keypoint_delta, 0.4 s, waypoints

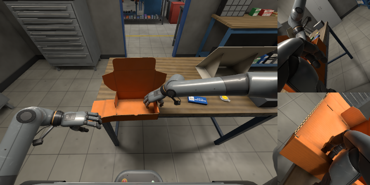R 98 558 381, 10 99 12, -99 10 2, 66, tips 17 5 124, 27 88 125, 6 88 125, -16 88 121. L -229 505 213, 37 93 7, -91 38 -18, 58, tips 17 -10 123, 27 -84 125, 6 -84 125, -16 -84 121. Base. Head 0 49. Camera 1393, 0 75 66, 100 0 0

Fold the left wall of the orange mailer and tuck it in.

R495509511509498475500503472t500500500i500500500m500500500r500500500 L500500500504499501496502500t500500500i500500500m500500500r500500500 B500500500
